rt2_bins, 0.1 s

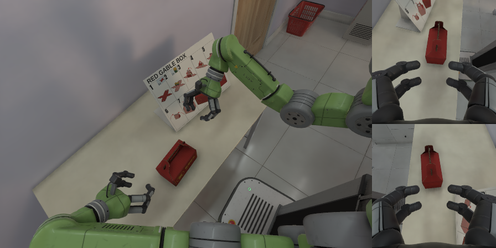R 482 -48 211, 7 67 -74, 99 -10 0, 50, tips 19 -33 132, 18 33 132, -18 33 132, -18 -33 132. L 489 272 211, 4 -67 -74, -100 -6 0, 50, tips 19 33 132, 18 -33 132, -18 -33 132, -18 33 132. Base. Camera 242 263 791, 37 -37 -85, -81 -57 -10

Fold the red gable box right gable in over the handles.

1 128 128 128 128 128 128 154 128 128 128 128 128 128 128 128 128 128 128 128 128 128 128 128 128 128 154 128 128 128 128 128 128 128 128 128 128 128 128 128 128 128
